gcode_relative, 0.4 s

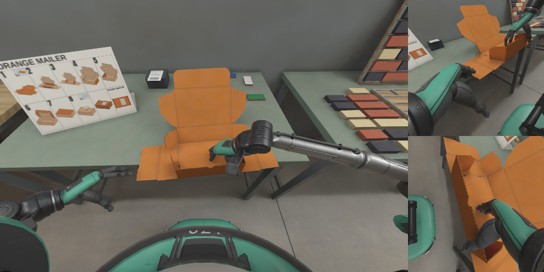R 335 -75 870, -13 -14 -98, 62 76 -19, 96, tips 16 -8 123, 21 104 125, 4 106 126, -12 107 121, -29 104 102. L 247 286 863, 3 -56 -83, -91 32 -25, 96, tips 15 12 123, 21 -106 124, 4 -106 125, -12 -107 122, -28 -105 102. Base. Head 0 48. Camera 109 -1 1340, 61 0 -79, 0 -100 0

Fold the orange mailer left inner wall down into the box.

T1 G91 G1 X0.0 Y0.0 Z0.0 A0.0 B0.0 C0.0 S95.8
T1 M100 (middle) 0.7 -0.2 -0.9
T2 G91 G1 X-11.4 Y-1.0 Z-37.5 A-9.0 B7.8 C11.2 S96.0
